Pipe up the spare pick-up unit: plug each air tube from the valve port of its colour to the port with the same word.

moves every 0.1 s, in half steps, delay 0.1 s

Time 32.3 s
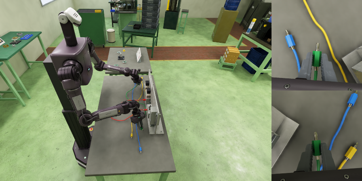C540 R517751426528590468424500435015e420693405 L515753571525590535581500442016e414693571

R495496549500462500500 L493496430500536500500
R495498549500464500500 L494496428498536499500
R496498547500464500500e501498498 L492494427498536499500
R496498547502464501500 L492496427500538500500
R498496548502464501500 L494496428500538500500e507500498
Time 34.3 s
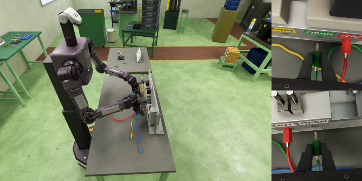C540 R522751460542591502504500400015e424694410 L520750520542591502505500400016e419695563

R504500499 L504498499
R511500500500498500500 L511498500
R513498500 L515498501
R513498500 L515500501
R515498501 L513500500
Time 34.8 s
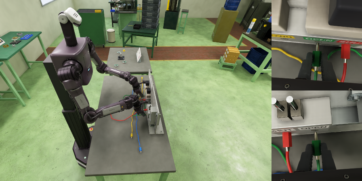C540 R525751460542591502505500400015e426694411 L523751520542591502505500400016e421694562

R514498503 L515498501
R511498500
R506498500
hold
hold
R515498499 L515498501
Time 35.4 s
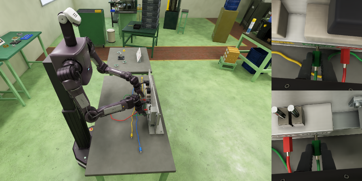C540 R527751460542591502505500400015e428694413 L525750520542591502505500400016e423694561

R525498501 L525498502
R525500501499502497500 L525498502499500497500
R530500500500502494500 L527500501
R530500500 L527500501
R530500500 L523500502499500496500
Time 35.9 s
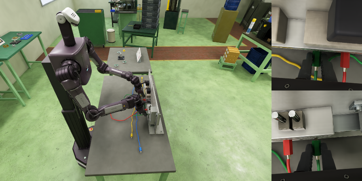C540 R528751460541591501505499400015e431693414 L527750520542591502504500400016e426693559

R532500501
L523500502499498496500
hold
hold
hold
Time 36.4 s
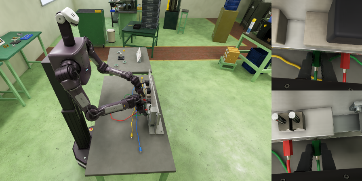C540 R528751460541591501505499400015e431693415 L527750520542591502504500400016e426693559

hold
hold
R534500501
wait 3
R530502500503500492500
R532502501
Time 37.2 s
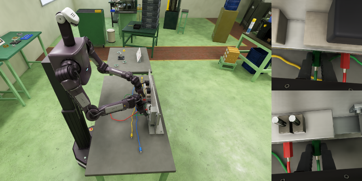C540 R529751460541591501505499400015e432693415 L527750520542591502504500400016e426693559

hold
hold
R513500500502502494500 L510498501499498497500
R498500499501502496500 L500498500
R494500498 L496498501500498500500
Re500496487
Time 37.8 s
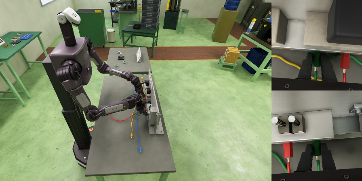C540 R529751460541591502504500400015e430693414 L527750520542591502504500400016e425694560

hold
hold
R496500499501500498515 L497498501501500498515
hold
R496500499499500497500
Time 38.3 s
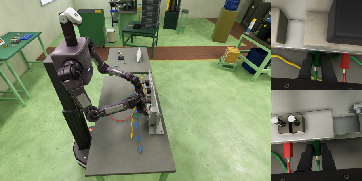C540 R529751460541591502504500400015e430693413 L527750520542591502504500400016e424694560

hold
hold
hold
hold
hold
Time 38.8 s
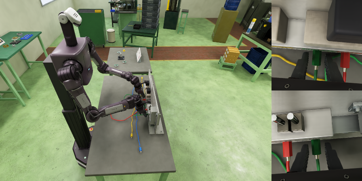C540 R529751460542591502504500400030e430693413 L527750520543590502504500400031e424694561

hold
R492492499 L494492500
R484486498500502500500 L485486501500498500500
R475480493500506500500 L476480506500494500500
R470474483500510500500 L469476515500490500500
R470474466500518500500 L466476530500484500500
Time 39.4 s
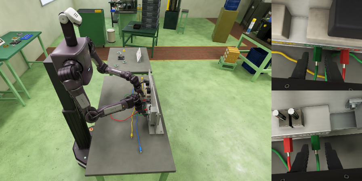C540 R526748459542591501502500400030e427694412 L524748521542590503507500400031e421694561

R472480454500524500500 L467480546500478500500
R478488443500528500500 L472488554500472500500
R482494438500532500500 L477494558500468500500
R486498438500536500500 L483498560500466500500
R491500437500536500500 L486502559500464500500
